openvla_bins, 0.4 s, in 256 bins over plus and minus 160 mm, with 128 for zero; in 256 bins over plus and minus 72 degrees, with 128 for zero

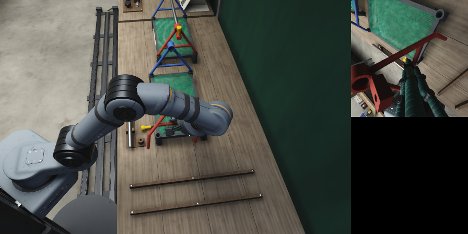R 3 19 927, -35 5 94, 85 43 29, 20. Base. Camera 944, 1 -59 -81

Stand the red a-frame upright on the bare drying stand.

146 104 130 161 149 133 0 128 128 128
